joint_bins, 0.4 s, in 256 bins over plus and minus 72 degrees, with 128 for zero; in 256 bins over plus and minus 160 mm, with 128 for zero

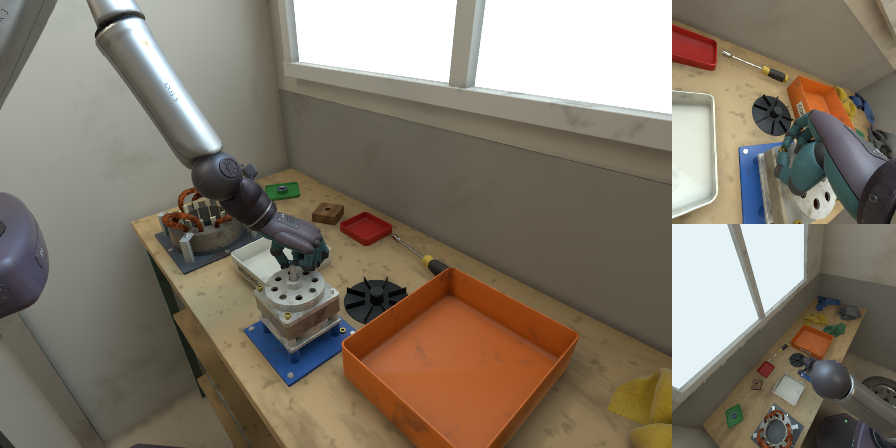R joints -12 52 -35 116 -27 -17 61, 507 -163 926, 0 0 -100, 81 -59 0, 0, tips 17 35 106, 19 56 107, 6 45 64, -10 41 58, -21 41 53. Torso joints 798. Base. Camera 221 -652 1360, 51 69 -51, 78 -62 -5

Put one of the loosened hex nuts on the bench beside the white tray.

128 123 129 129 126 131 127 0 128 128 128 128 128 128 128 128 128 127 129 127 128 128 128 128 128 128 128
